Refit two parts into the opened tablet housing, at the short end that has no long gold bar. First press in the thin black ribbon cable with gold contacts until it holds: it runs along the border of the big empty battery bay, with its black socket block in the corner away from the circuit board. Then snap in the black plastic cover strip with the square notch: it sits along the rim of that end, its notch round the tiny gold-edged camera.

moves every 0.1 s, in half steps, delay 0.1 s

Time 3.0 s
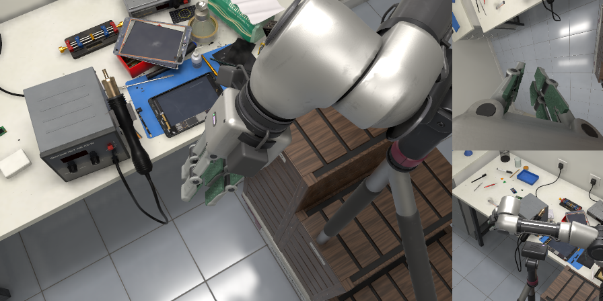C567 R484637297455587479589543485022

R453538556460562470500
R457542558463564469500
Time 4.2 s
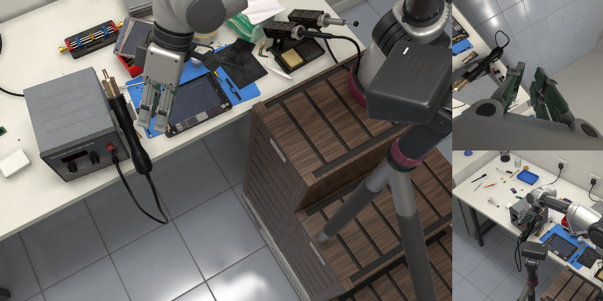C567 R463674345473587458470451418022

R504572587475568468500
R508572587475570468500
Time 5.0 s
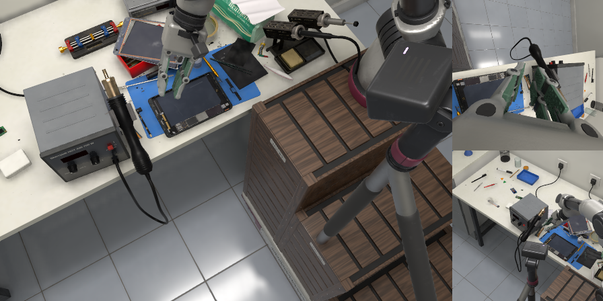C567 R465707381465582455406468514022

R480574565478574480500
R471576558477574482500
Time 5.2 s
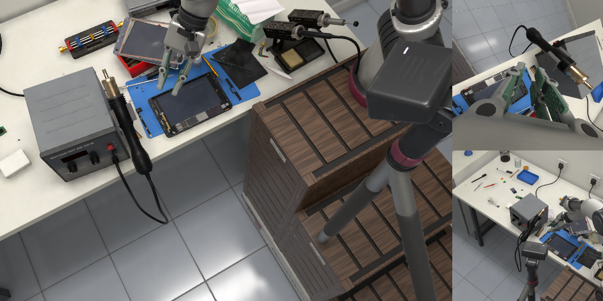C567 R463716389460582458412478542022

R463578551477574482500
R456578538481568484500
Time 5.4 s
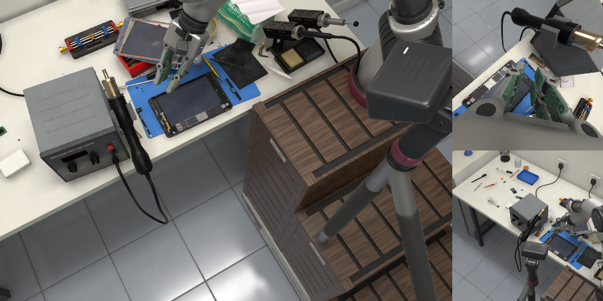C567 R460725395455581463426489567022

R452574524485554489500
R455558506492530495500
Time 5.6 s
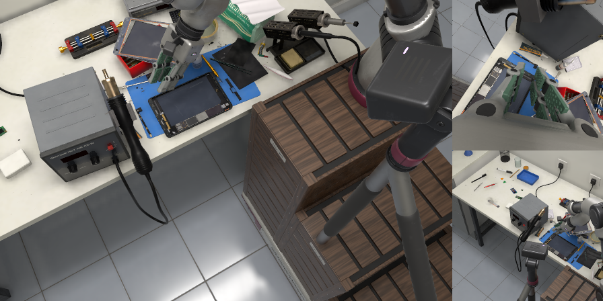C567 R455734399451582469444498583022

R462540495
R477520490
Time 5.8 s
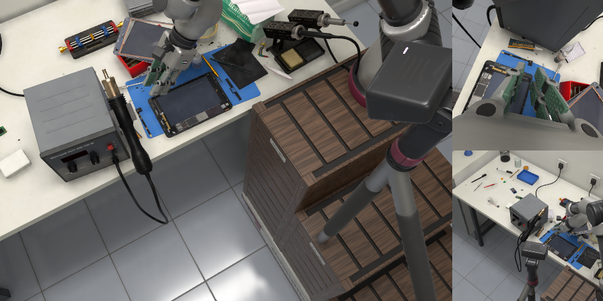C567 R451739400450582471451501587022

R489506493
R496498496
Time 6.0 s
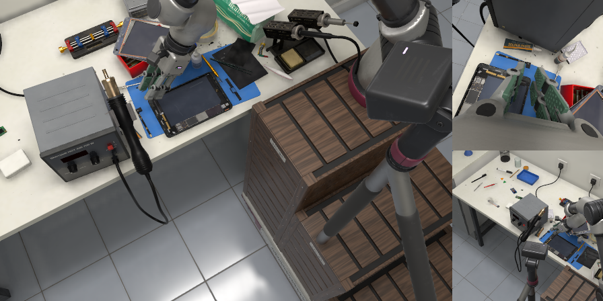C567 R448742399450582472452501588022

hold
hold
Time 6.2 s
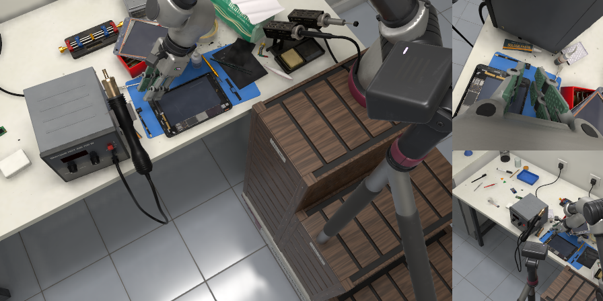C567 R447742399450582472452501587022

hold
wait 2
R502494498
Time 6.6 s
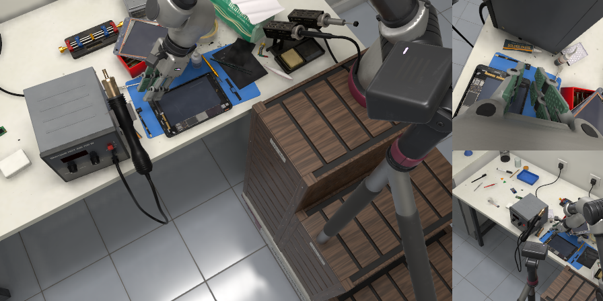C567 R447742398450582472451500587022

hold
hold
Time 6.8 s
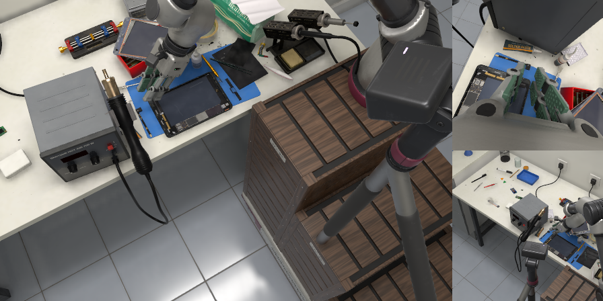C567 R447742398450581472451500587022

R500498498
R489502493500502500500
R473510484
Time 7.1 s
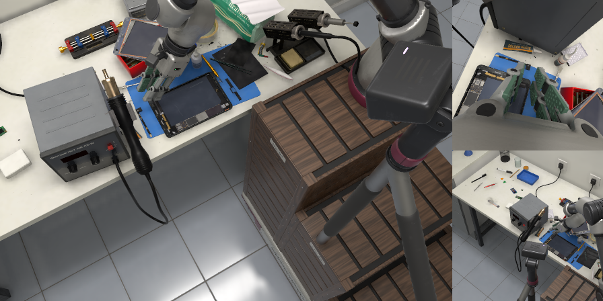C567 R447742398449582472452500587022

R456518472
R449524467
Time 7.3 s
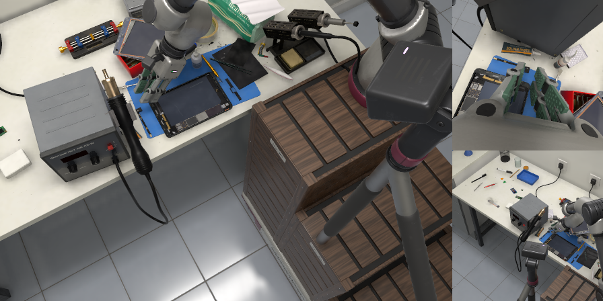C567 R444743397449582472452500588022

R462530475500502502500
R481530488
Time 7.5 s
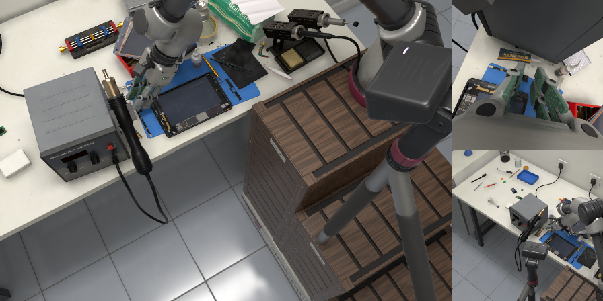C567 R437747392450582472452500588022

R492520495
hold
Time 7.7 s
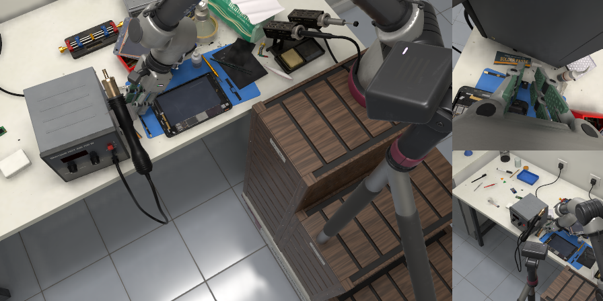C567 R436750392449581472453500588022

R502498500
hold
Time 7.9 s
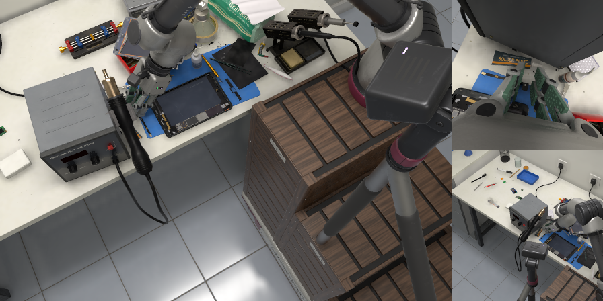C567 R436751392449581472453500588022

R502498500
hold
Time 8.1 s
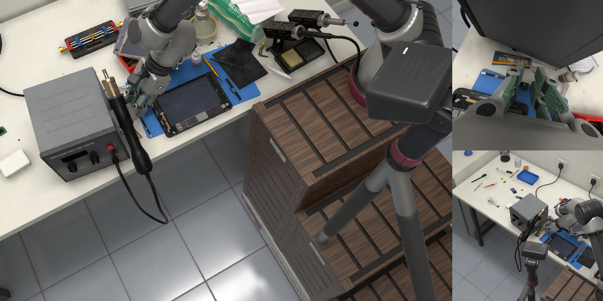C567 R436751392449581472453500588022

hold
R502500500
R502502500
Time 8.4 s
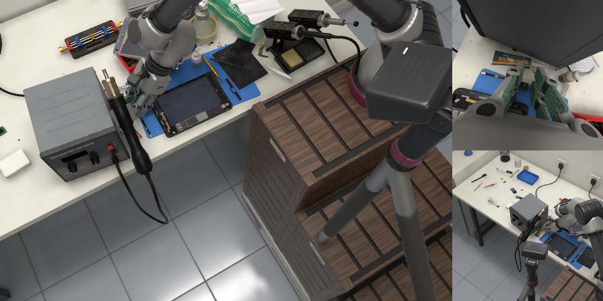C567 R436751392449581472453500588022

R502496500
hold
hold
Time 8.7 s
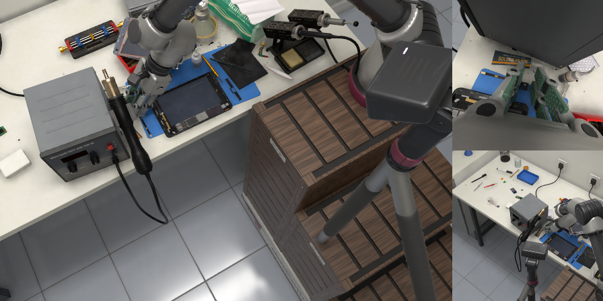C567 R436751392449581472453500588022

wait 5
R502494500500500500486
hold
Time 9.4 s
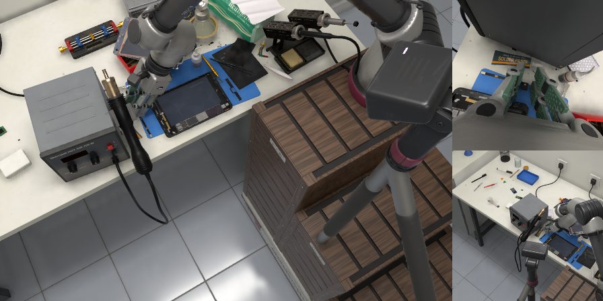C567 R436751392449581472453500588022

hold
hold
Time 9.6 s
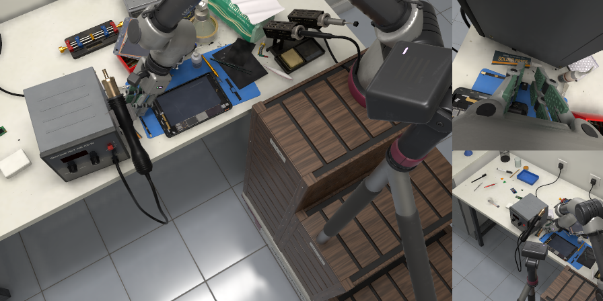C567 R436751392449581472453500588022

hold
hold
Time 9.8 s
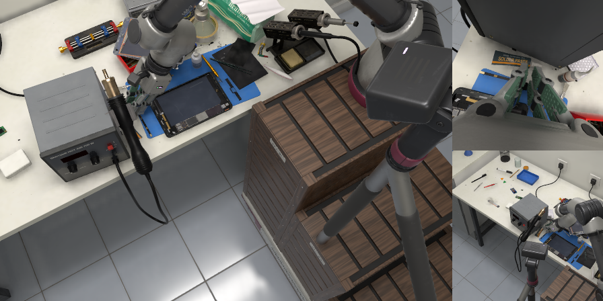C567 R436751392449581472453500588011

R502496500500500500496
R502484500
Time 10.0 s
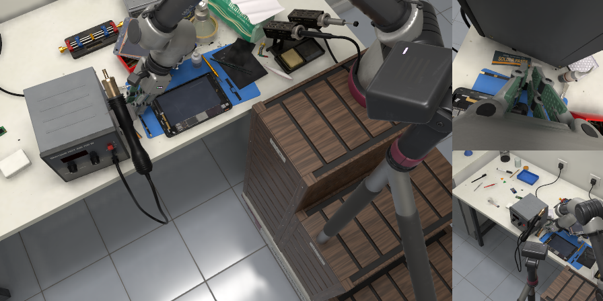C567 R436751392449581472453500588011

R508472503
R529466513
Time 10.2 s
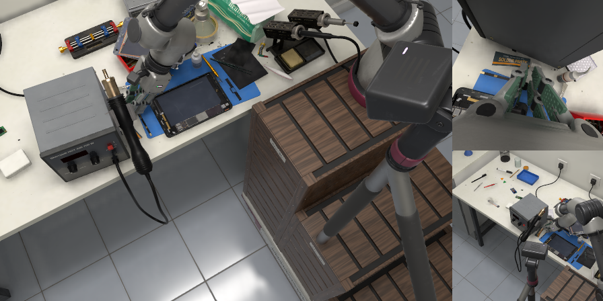C567 R436748392449581472453500588011

R552470525502500500500
R569480536502502500500
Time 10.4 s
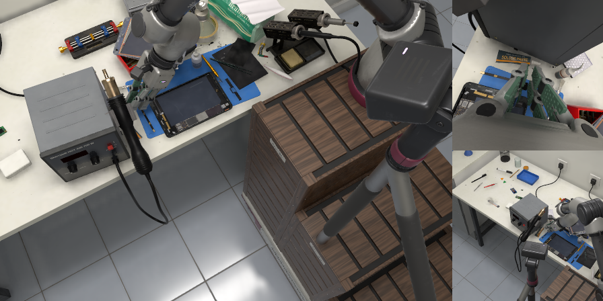C567 R441745395448581473453500588011

R581492541502502500500
R585498544502502500500
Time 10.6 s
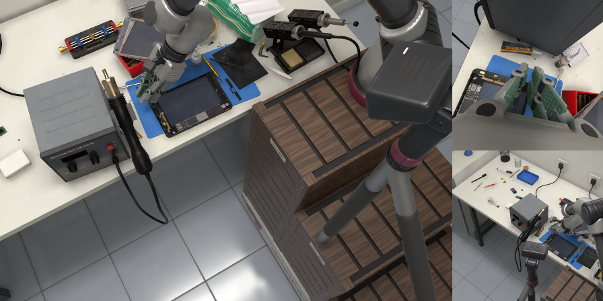C567 R448744398448581474454499589011

R587500544
R587500544502500498500
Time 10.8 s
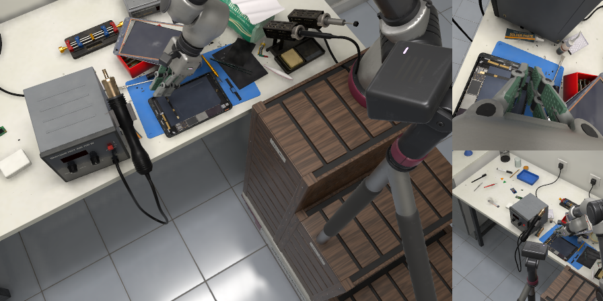C567 R459744404448581475455498589011

R587498544502502498500
R583500541502502500500
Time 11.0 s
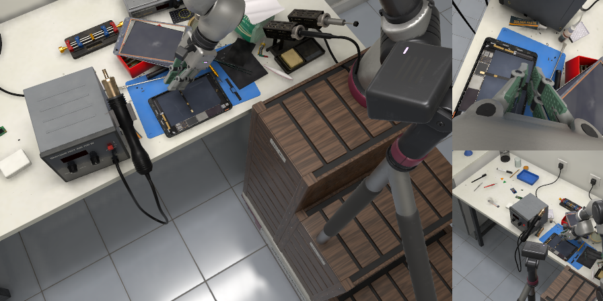C567 R468744408448582476455497589011

R575502539502502500500
R560508529
